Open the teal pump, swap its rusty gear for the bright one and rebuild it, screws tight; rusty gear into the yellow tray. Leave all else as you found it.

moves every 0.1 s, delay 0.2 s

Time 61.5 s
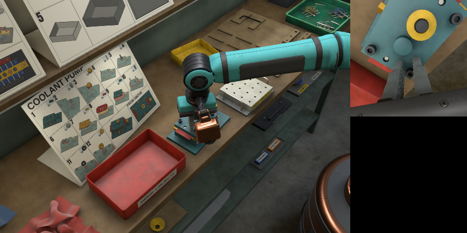C546 R522723453500600500599500517015

R503498488
R499498494
R495498503
R493499510
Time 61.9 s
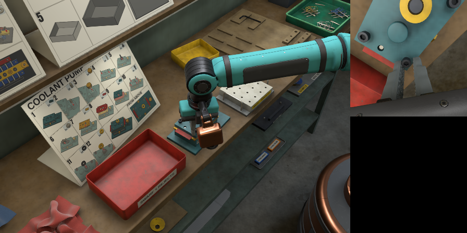C546 R522723448500600500599500517014

R494499515
R496499515
R500499511
R504499505
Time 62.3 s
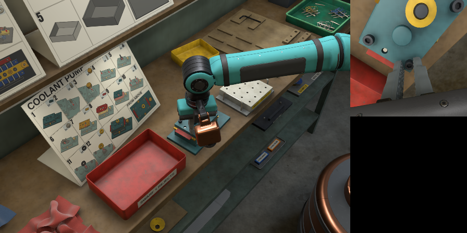C546 R521722451501600500599499517016

R508499497
R509498492
R505498492
R501498495
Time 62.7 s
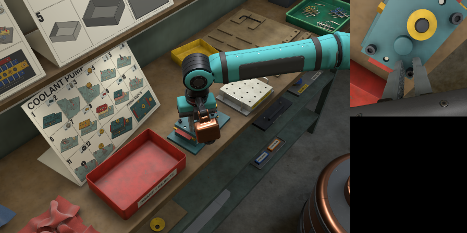C546 R522723452500600500599500517015

R500498498
hold
hold
hold
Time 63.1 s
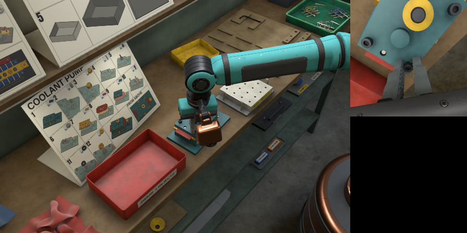C546 R522722450500600500599500517014

R501499501500500500485
hold
hold
hold
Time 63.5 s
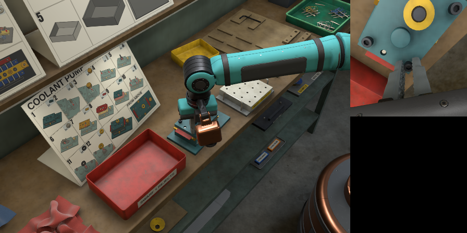C546 R522723450500600500599500517012

R501498500
R501496500
hold
hold
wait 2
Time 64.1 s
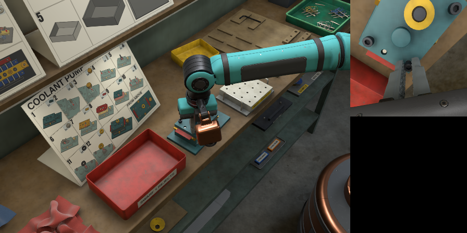C546 R522722450500600500599500517011

R501499501
R501500501500500500514
R501500501500500500509
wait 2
R502497500
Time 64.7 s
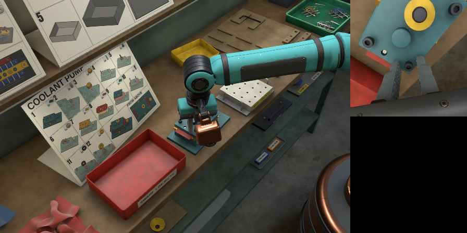C546 R522722450500600500599500517020

R502488500500503500500
R502477501500508500500
R501470503500519501500
R501470508500531501500
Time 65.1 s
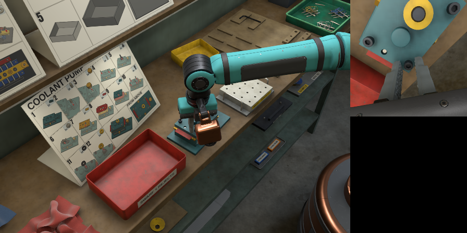C546 R522719450500600500599499514020

R502478519500542500500
R503487529500547500500
R503495534500545500500
R503497532500537501540
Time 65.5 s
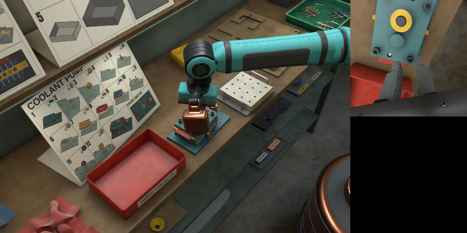C546 R522711456500600500595500468020

R503498521500523501540
R502498510500510500540
R502498502500502500540
R501499501500500500540
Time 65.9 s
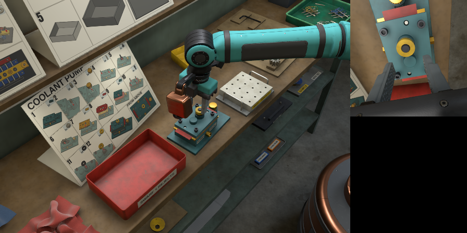C546 R523711464500600500578500438062

R502499501500500500521
hold
hold
hold
